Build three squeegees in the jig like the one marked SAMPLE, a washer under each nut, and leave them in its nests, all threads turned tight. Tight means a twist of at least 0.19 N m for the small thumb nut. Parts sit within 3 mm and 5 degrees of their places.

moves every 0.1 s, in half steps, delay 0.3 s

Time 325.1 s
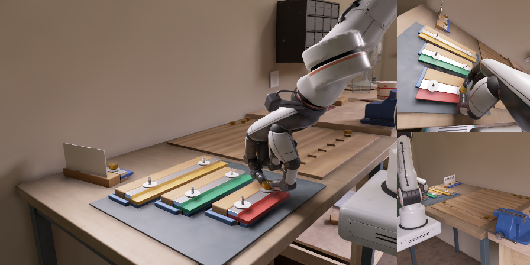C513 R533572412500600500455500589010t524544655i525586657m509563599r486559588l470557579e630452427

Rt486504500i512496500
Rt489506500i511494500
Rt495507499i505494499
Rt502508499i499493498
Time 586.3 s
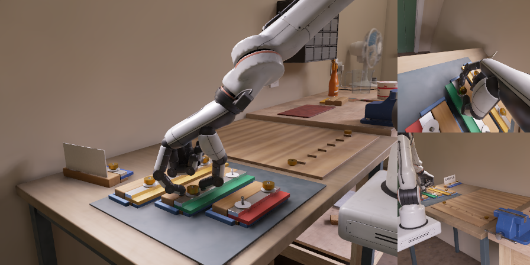C513 R493572411500600500403500522005t509546655i540583657m509563599r486558588l469558579e615453422

Rt506505499
Rt507504498i496496497
Rt508504498i495496497
Rt509504497i494497497
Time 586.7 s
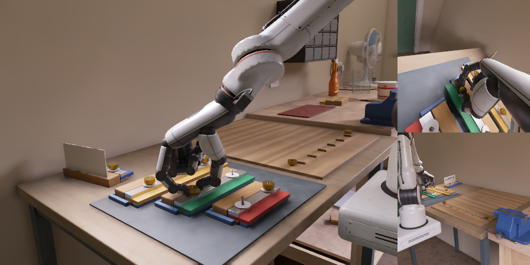C513 R493572411500600500403500522000t511550655i537580656m509563599r486558588l469558579e615453422

Rt510504497i494497497
Rt510505497i495496497
Rt510506497i496495497
Ri497495498
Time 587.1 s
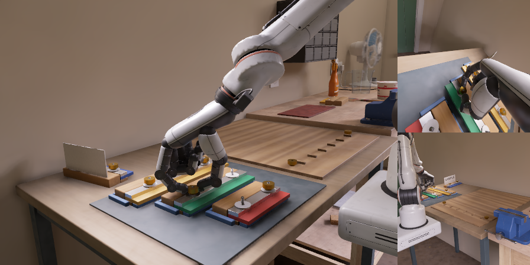C513 R493572411500600500403500522005t516546655i531583656m509563599r486558588l469558579e615453422

Rt505499500i497502500
Rt504497500i499505500
Rt503496500i500506500
Rt498497500i503504501
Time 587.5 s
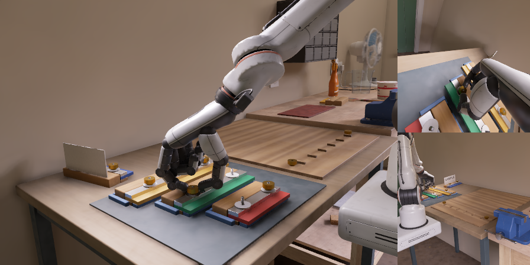C513 R493572411501600500402500522008t521544655i526584656m509563599r486558588l469558579e615453422

Rt491500500i508500501
Rt487503500i512497500
Rt487506500i512494500
Rt493507499i506494499
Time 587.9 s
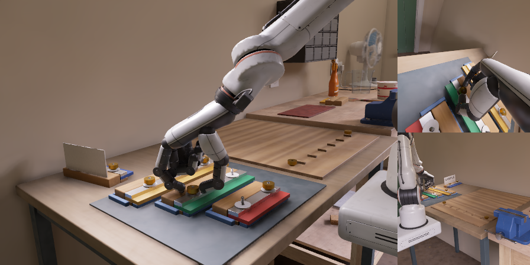C513 R492572411500600500403500522015t520540655i529589657m509563599r486558588l469558579e615453422

Rt500508499i500493499
Rt505509498i495492497
Rt506508498i495492497
Rt506505499i496495498
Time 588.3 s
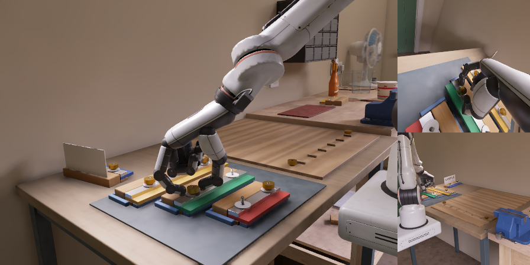C513 R493572411500600500403500522003t509548654i540582656m509563599r486558588l469558579e615453422

Rt507504499
Rt508503499i496496498
Rt509503498i495496497
Rt510503498i494497497
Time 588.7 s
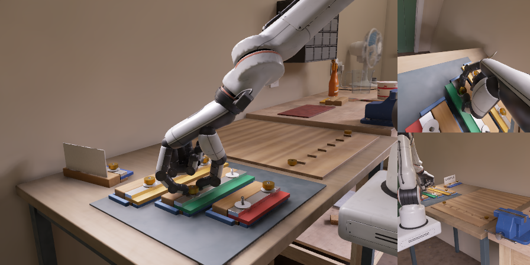C513 R493572411500600501403500522000t512550655i537580656m509563599r486558588l469558579e615453422

Rt511504497i494496497
Rt511505497i495496497
Rt510506497i496495497
hold
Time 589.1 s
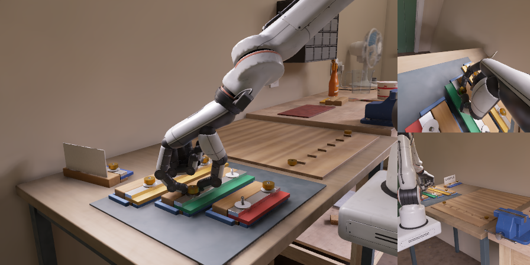C513 R493572411500600500402500522005t517547655i531583656m509563599r486558588l469558579e615453422

Rt505504498i499497498
Rt503498500i499503500
Rt503495500i499506500
hold
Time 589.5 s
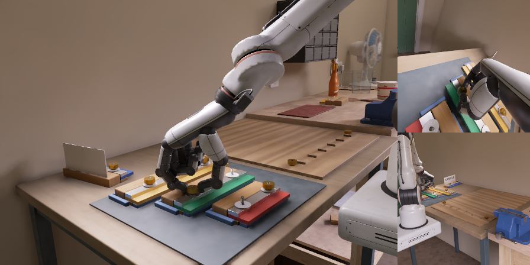C513 R493572411500600500402500522007t521545654i526584656m509563599r486558588l469558579e615453422

hold
hold
hold
hold
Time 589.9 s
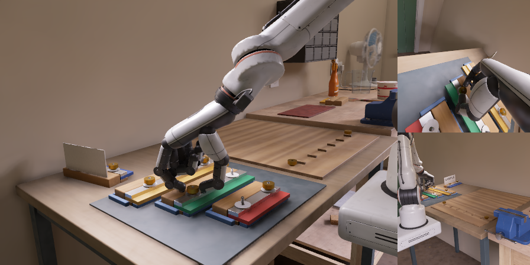C513 R493572411500600500403500522015t524540654i525590656m509563599r486558588l469558579e615453422

Rt500501500i500501500m500499503r500500503l500499502
Ri499502500m499499506r500498504l501498504
Rr500498504l501498504
R506504496t500502500i499500500r499500503l501499503
R506504492i500499500m500500501
Rl500500501
R504502494502500500500
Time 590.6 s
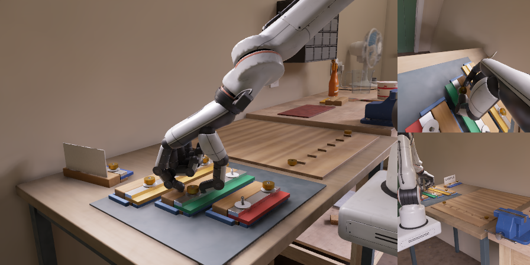C513 R493572411500600500403500522015t524541654i524592656m509562605r486556592l470556584e615453422

hold
hold
hold
hold
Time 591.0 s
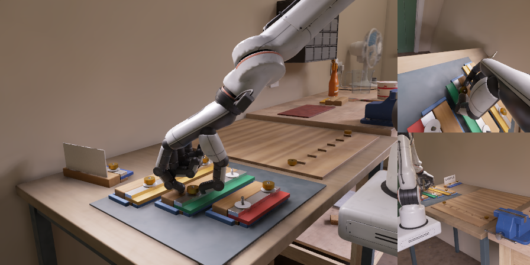C513 R493572410500600501403500522013t524542654i524592657m509561605r486557594l470556585e615453422

Rt500502500i500497500
R504504498t500504500i501495500
Ri501495500
Rt500498500i501495500
Ri500495500
Rt500503498i500496498l500500499
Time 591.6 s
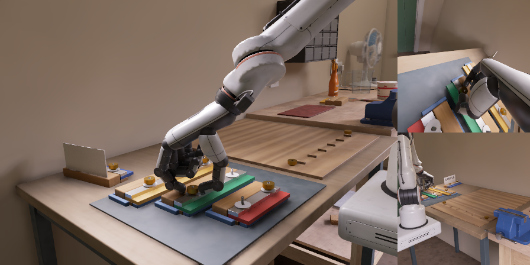C513 R493573410500600501403500522010t524544655i525588657m509561605r486557594l470556585e615453422

Rt501513495i502490494m500500496r500500496l500500497
Rt501514495i502489493m500500495l501501496
Rt501509497i501492496r500500496
Rt501510497i501491496m500500495r500500496l501501496
Ri502490496r500501496
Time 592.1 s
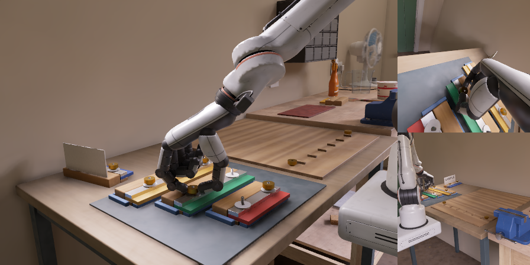C513 R493573410501600501403500522007t524545654i526584656m509562603r486557592l469556583e615453422

Rt502511496m500500496r500501496l501501497
Ri502489495m500500496r500501496l500501497
Rt502512496m500500496r500501496l500501497
Rt502512495i502488494m500500496r500501496l500501497
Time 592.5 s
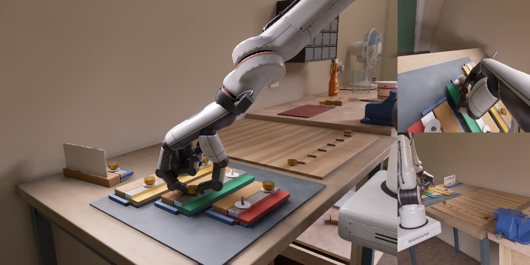C513 R493573410500600501403500522007t524545654i526584656m509562597r486558586l470557578e615453422

Rt502514495i502487494m500501496r500501497l500501497
Rt502516493i503485492r500501497
Rt502518492i503483491m500502498r499502498
Rt503520491i504481490l500500499
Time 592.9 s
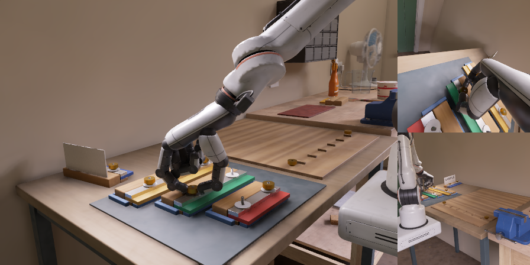C513 R493573410500600501403500522007t524545654i525584656m509562592r486559582l469559574e615453422

R506502496500508500500t503522490i504480489
R506502498500518500500r500501499
R504500498500522500500
R504500498500524500500
R504502498502524500500t505520491i504481490m500500499
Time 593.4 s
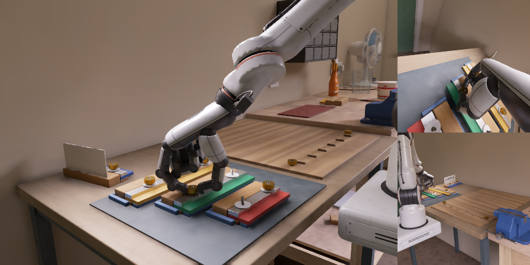C513 R493573410500600501403500526007t523546654i526584656m509564589r485560580l468559572e615453422

R506502496502524500500
R506500498500524500500t506521490i503480489
R504502498500522500500t506520491i502481490
R506502498502522500500t505516493i501485492r500501499
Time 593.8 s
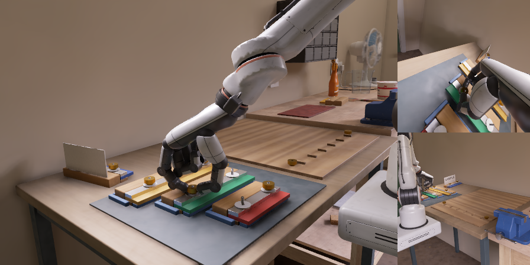C513 R493573410500600501410500543007t522546654i527584656m509564589r486561579l468559572e613453420

R508502500502524500500t503517493i502484492
R506502500500524500500t503519491i501482490r500501500
R508504502500524498500t503520491
R508502502500524498500i502481489
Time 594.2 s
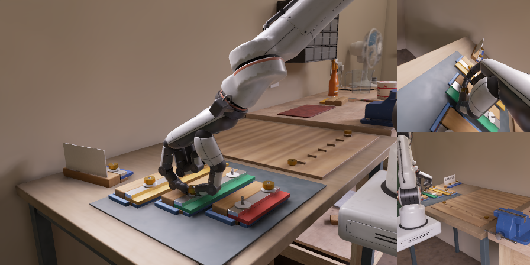C513 R493572410499600501418499558005t525547653i527583656m509564588r486561579l468559572e610454419

R506502500500524500500t503521490i499479489
R508502502500522500500t505521490i500479489
R510504504500524498500
R510504502500524498500
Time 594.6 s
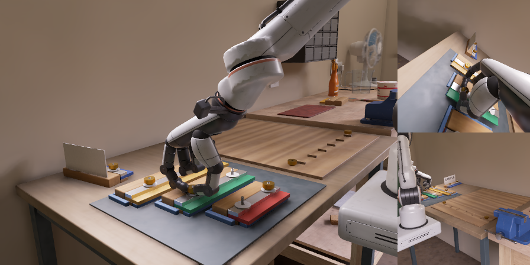C513 R493572409500600501430499571004t523548653i528582656m509564588r486562579l468559572e606455416

R510504502500524500500
R510504502500524500500
R512504503500524498500
R512504503500520498500
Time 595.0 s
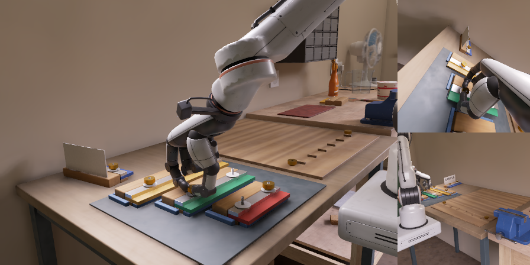C513 R493572409500600501442499582004t523548654i528582656m509564588r486562579l468559572e602456414

R512504503500514500500
R512504503500510500500
R512504503500510500500
R512504501498510500500
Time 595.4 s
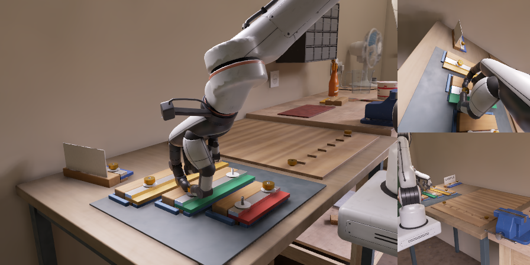C513 R492572409500600501455499589004t523548654i528582656m509564588r486562579l468559572e599457413

R512504501498510500500t507522490i502480489
R512504503500510500500
R514504501500510498500
R514504501500510498500
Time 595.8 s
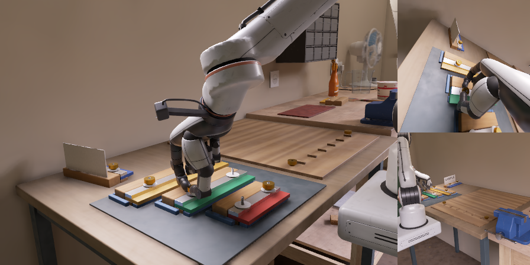C513 R492572409500600501460499592004t523548654i528583656m509564588r486562579l468559572e598458412

R504500500500498502500
hold
hold
hold
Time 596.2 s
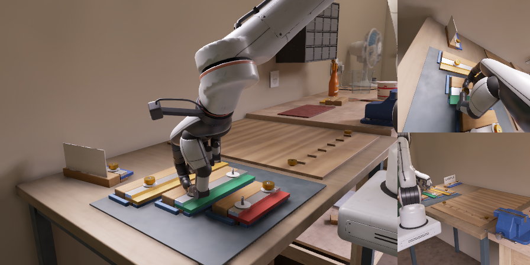C513 R492572409500600502464499593004t524548654i526582656m509564588r486562579l468559572e597458412

hold
R506502500t504516493i502486493
Rt501505498i500495498
Rt500499500i500501500
R506502500t500499500
Rt501499500i501501500
Rt501498499i500501499
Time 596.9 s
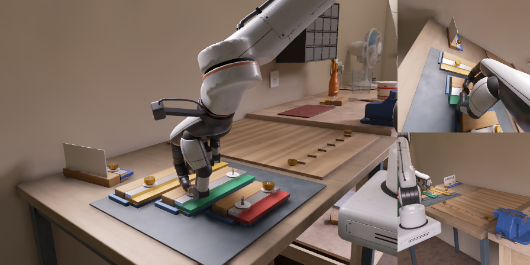C513 R492572410499600502462498592005t524547654i525583657m509564588r486562579l468559572e597458412

Rt501494499i499507499m500499503r500499502l500499502
R504502500500498500500t500493500i498509499m500498509r500496505l501498505
R504500500500488500500t500497501i498508500m500498512r500497510l502496506
R502498500500476500500i499502501m500499510r500500507l501498507
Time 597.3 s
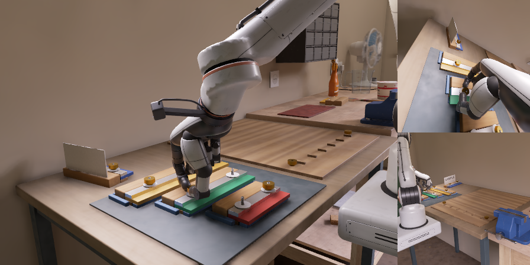C513 R492572410499600501462498593009t524545654i526586656m509564588r486562579l468559572e597458412

R502498500498460500500m500500507r500499504
R504500498498450500500i500498500m500500505r500500503l501500505
R504498498498456500500l501500502
R504498498498468500500r500500503l501500502
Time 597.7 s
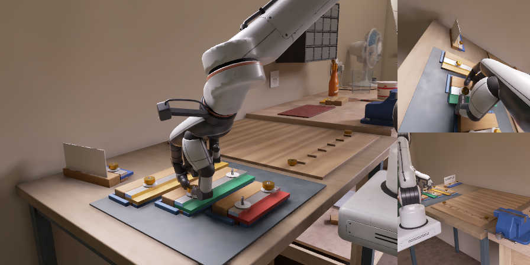C513 R492572410500600501450499587016t524540655i524594657m509561601r486559588l469556580e601456414

R504500500498482502500m500501501r500500502l500500502
Rr500499502
R504500498r500499502
hold
